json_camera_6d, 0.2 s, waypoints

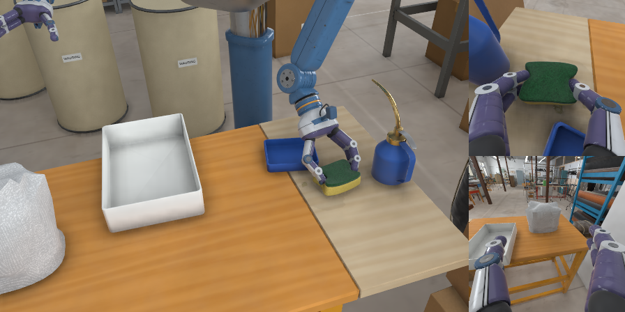R -509 -289 1057, 6 75 -65, -100 1 -7, 126, tips 0 -75 146, 12 74 147, -12 74 147. L 229 34 977, 36 91 -18, -90 29 -31, 62, tips 0 42 145, 12 -35 146, -12 -38 146. Camera 1537, -5 -78 -63
{"right": {"position": [-0.509, -0.289, 1.057], "rotation": [0.050, -0.657, -0.752, -0.997, 0.009, -0.074], "gripper": 0.126, "thumb": [0.000, -0.075, 0.146], "index": [0.012, 0.074, 0.147], "middle": [-0.012, 0.074, 0.147]}, "left": {"position": [0.229, 0.034, 0.977], "rotation": [0.227, -0.277, -0.934, -0.905, 0.295, -0.307], "gripper": 0.062, "thumb": [0.000, 0.042, 0.145], "index": [0.012, -0.035, 0.146], "middle": [-0.012, -0.038, 0.146]}}

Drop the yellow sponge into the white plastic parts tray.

{"right": {"position": [-0.509, -0.288, 1.056], "rotation": [0.049, -0.656, -0.753, -0.997, 0.011, -0.074], "gripper": 0.126, "thumb": [0.000, -0.075, 0.146], "index": [0.012, 0.074, 0.147], "middle": [-0.012, 0.074, 0.147]}, "left": {"position": [0.216, 0.037, 0.977], "rotation": [0.182, -0.257, -0.949, -0.932, 0.262, -0.250], "gripper": 0.049, "thumb": [0.000, 0.037, 0.145], "index": [0.012, -0.033, 0.147], "middle": [-0.012, -0.035, 0.146]}}
